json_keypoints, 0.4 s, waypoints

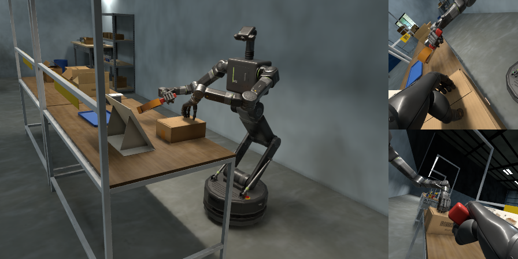R 423 -319 918, 5 79 -62, 42 55 73, 0, tips 16 59 100, 20 35 74, 5 34 74, -9 28 72, -22 37 98. L 490 -33 899, 1 0 -100, 9 100 0, 51, tips 15 -14 125, 21 -79 126, 4 -80 125, -13 -81 122, -27 -83 109. Base. Camera 1749 1499 1491, -61 -72 -32, -77 63 5
{"right": {"points": [417.5, -413.1, 992.5, 418.9, -324.3, 911.1, 427.2, -313.4, 925.6], "thumb": [16.2, 59.4, 100.2], "index": [20.2, 35.3, 74.1], "middle": [5.3, 33.6, 73.9], "ring": [-8.7, 28.1, 71.9], "little": [-21.8, 37.5, 98.2]}, "left": {"points": [489.6, -32.9, 1019.4, 493.4, 2.4, 899.3, 487.3, -68.6, 899.4], "thumb": [15.3, -13.5, 124.8], "index": [21.1, -79.3, 125.5], "middle": [3.8, -80.3, 125.5], "ring": [-12.6, -81.0, 121.6], "little": [-27.2, -82.8, 109.5]}, "base": [0.0, 0.0, 0.000]}

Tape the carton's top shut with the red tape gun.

{"right": {"points": [448.0, -410.8, 1023.9, 457.1, -306.0, 965.3, 468.2, -300.2, 980.9], "thumb": [20.3, 79.3, 76.8], "index": [19.8, 35.7, 69.8], "middle": [5.6, 33.9, 70.2], "ring": [-9.0, 29.2, 65.6], "little": [-21.1, 36.1, 96.9]}, "left": {"points": [489.9, -29.9, 1011.3, 493.2, 6.6, 891.3, 487.1, -66.3, 891.2], "thumb": [16.1, -12.3, 124.4], "index": [21.1, -81.3, 125.5], "middle": [4.9, -80.3, 125.5], "ring": [-12.6, -81.0, 121.5], "little": [-27.3, -82.6, 109.5]}, "base": [0.1, 0.0, 0.000]}
